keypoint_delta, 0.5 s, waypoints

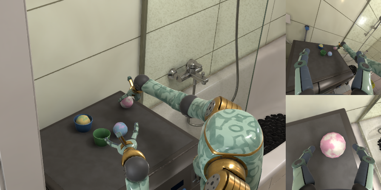R -18 1172 1679, -32 80 51, 85 0 53, 70, tips 0 -40 96, 0 40 97. L -28 885 1089, -26 7 96, 88 -39 27, 83, tips 0 50 96, 0 -49 97. Camera 1223, 2 57 82, 100 -4 0

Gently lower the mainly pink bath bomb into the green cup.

R496515506516500509484500489t500505500i500491501 L500500500501500500501500500
